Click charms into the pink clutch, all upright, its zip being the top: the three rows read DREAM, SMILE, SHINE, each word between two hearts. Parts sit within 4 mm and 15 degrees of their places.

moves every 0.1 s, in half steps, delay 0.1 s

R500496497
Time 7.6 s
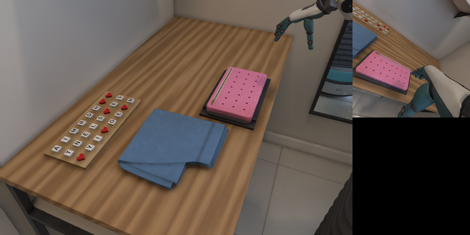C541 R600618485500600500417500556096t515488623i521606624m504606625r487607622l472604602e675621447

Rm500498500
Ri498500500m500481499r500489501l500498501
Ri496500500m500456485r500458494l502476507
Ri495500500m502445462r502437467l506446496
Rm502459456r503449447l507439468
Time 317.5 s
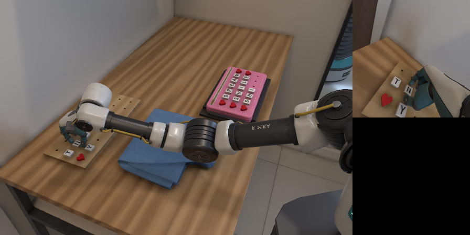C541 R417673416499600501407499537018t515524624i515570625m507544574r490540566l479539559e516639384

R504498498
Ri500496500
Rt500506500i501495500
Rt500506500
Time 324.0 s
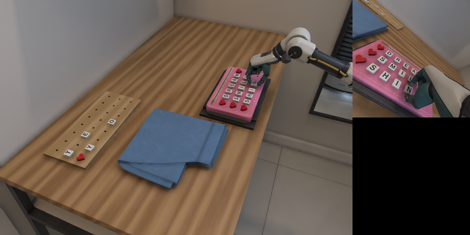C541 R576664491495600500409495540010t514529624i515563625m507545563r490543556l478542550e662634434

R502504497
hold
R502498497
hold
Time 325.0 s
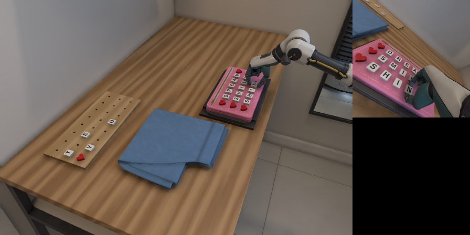C541 R576665491495600500409495540013t514527624i515565625m507545563r490543556l478542550e663634434

hold
Rm500499505r500498503l500499501
Ri500502500m500498507r500498506l501498505
R501488498t501499500m499499508r500500505l500498504
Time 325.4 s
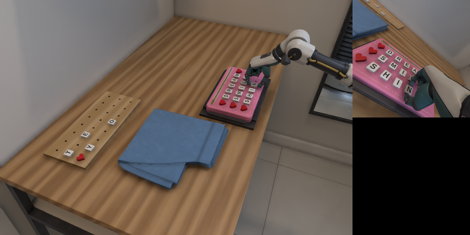C541 R576665491495600500409495540016t514525624i515568625m507545564r490542557l478542551e663634434

R501476498m499500506r500499503l501499506
R509470494500500497500m500500502r500500502
R523476489500500493500m500500502r500500502l501500504
R532486486500500493500m500500502r500500502l500500502
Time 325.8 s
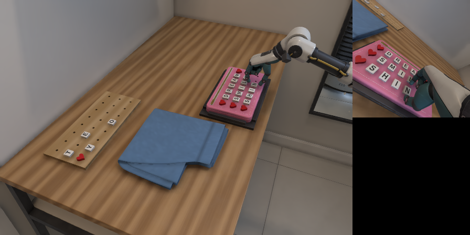C541 R576662491496600500408496540017t515524624i515570625m506543572r490541562l479539557e663633434

R531498488r500500502
R523500489
R510500493r500500502
Rr500499501
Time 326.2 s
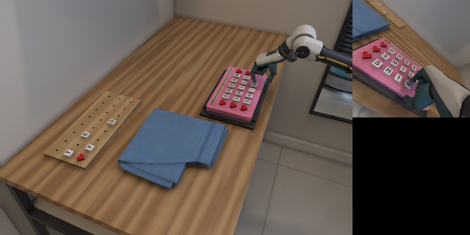C541 R581661490499600501408499540017t515524624i515570625m506543573r490541565l479539559e671627437

Rr500499501
hold
R504498498
R504510498
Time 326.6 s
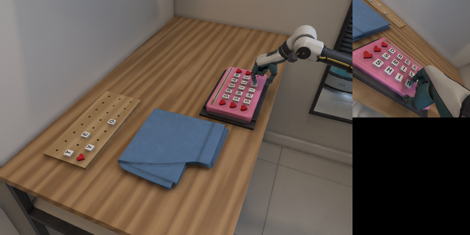C541 R581662489499600500408499540017t515524624i515570625m506543574r490540566l479539559e671627437

R504522498
R502530497
R502534497i500501501
R505534496
